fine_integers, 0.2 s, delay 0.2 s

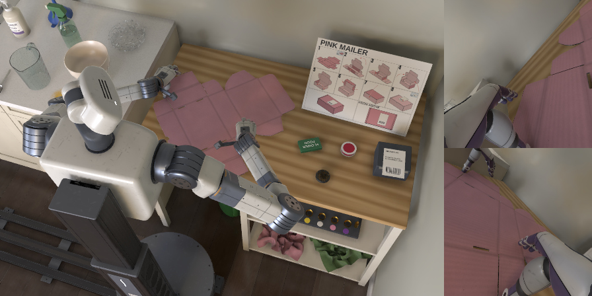R 471 -269 823, 19 6 -98, 94 27 20, 96, tips 18 -12 123, 21 106 124, 4 106 125, -13 107 122, -28 104 102. L 672 90 828, 32 8 -95, -93 23 -29, 96, tips 12 15 122, 21 -106 124, 4 -106 125, -13 -107 122, -28 -104 102. Base. Camera -504 -559 2399, 49 19 -85, 26 -96 -7
47094,-26872,82267,18062,24093,2515,9600,1788,-1174,12331,2109,10567,12423,396,10634,12532,-1253,10671,12162,-2811,10438,10221,67210,8965,82786,-17689,22140,-1990,9600,1217,1459,12190,2111,-10568,12423,402,-10622,12529,-1255,-10688,12155,-2815,-10438,10222,0,0,0

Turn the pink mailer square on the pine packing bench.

46145,-30496,82067,18069,24050,2563,9600,1706,-1179,12330,2113,10562,12425,393,10631,12533,-1256,10666,12164,-2813,10435,10223,59826,7711,82276,-17358,23116,-1743,9600,1866,1642,12181,2111,-10564,12424,402,-10617,12531,-1256,-10692,12153,-2815,-10435,10223,-3,-8,-1
